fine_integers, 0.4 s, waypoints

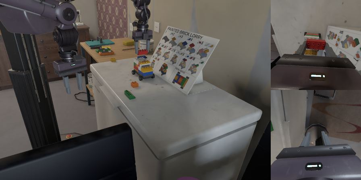R 362 -231 122, 0 0 -100, -51 -86 0, 38. L 489 296 142, 0 1 -100, 72 69 0, 62. Base. Camera 802 -813 475, -27 84 -46, 95 31 0
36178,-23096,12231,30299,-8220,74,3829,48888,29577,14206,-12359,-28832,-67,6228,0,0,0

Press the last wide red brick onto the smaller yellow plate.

36169,-23077,12248,30299,-8211,95,3829,51210,24478,12912,-12502,-28838,47,5159,7,-1,-1
